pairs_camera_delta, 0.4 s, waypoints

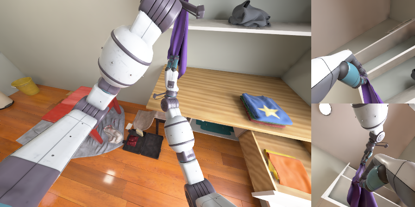R 94 -240 559, 20 -94 26, -10 -29 -95, 0, tips 21 48 154, 29 62 155, 5 61 154. L 112 -437 377, 32 -47 82, -8 85 52, 0, tips 21 -49 153, 30 -64 155, 6 -60 154. Base. Head 0 46. Camera 1353, 0 -69 -72

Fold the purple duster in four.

R: position x=+0 y=-1 z=+1 rotation rx=+0.0 ry=-0.4 rz=+0.3 thumb thumb_x=+4 thumb_y=+31 thumb_z=-13 index index_x=+0 index_y=-21 index_z=-9 middle middle_x=+2 middle_y=-10 middle_z=-6 | L: position x=+0 y=+0 z=+0 thumb thumb_x=+4 thumb_y=-30 thumb_z=-13 index index_x=-2 index_y=+23 index_z=-10 middle middle_x=+1 middle_y=+8 middle_z=-4 | base forward=+0 left=+0 turn_left=+0.0 | head pan=+0.1 tilt=+0.0
